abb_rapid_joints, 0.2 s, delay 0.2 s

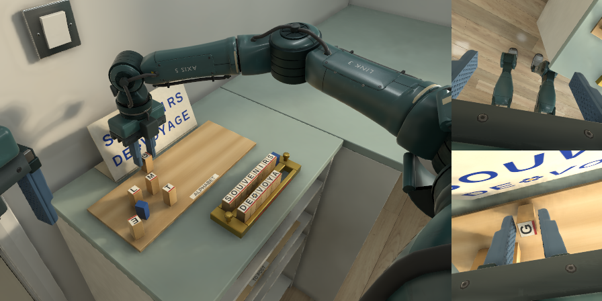R joints 91 34 -103 58 -82 80 -141, 596 -285 51, -1 0 -100, -26 -96 0, 28. L joints 118 25 -97 85 115 -98 60, 471 94 283, 0 0 -100, 0 -100 0, 110. Torso joints 355. Base. Camera 226 162 558, 27 -70 -66, -92 -39 3
T_ROB_R: MoveAbsJ [91.0,33.7,-103.3,57.9,-82.1,80.1,-141.3], vmax, fine, tool0;
T_ROB_R: g_MoveTo 28.2;
T_ROB_L: MoveAbsJ [118.0,24.8,-96.7,84.5,114.8,-97.6,59.9], vmax, fine, tool0;
T_ROB_L: g_MoveTo 110.0;
Set_torso [354.5];
Set_base [0.0,0.0,0.0];

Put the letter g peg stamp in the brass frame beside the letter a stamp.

T_ROB_R: MoveAbsJ [91.1,33.7,-103.3,57.9,-82.1,80.2,-141.3], vmax, fine, tool0;
T_ROB_R: g_MoveTo 15.2;
